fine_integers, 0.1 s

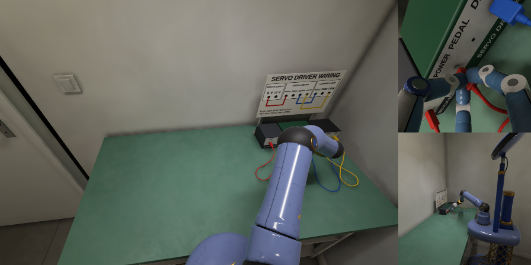R 617 -429 61, 76 2 -65, -65 0 -76, 2, tips 0 -4 143, 11 4 145, -11 4 145. Base. Camera 22 141 750, 73 -9 -68, -12 -99 0
61662,-42940,6072,-17134,16997,-7686,243,0,-409,14273,1113,393,14485,-1101,413,14474,0,0,0

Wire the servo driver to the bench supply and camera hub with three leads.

62117,-42900,6124,-17118,16998,-7713,1718,0,-385,14312,-2284,-317,11937,2298,-305,11927,5,12,2
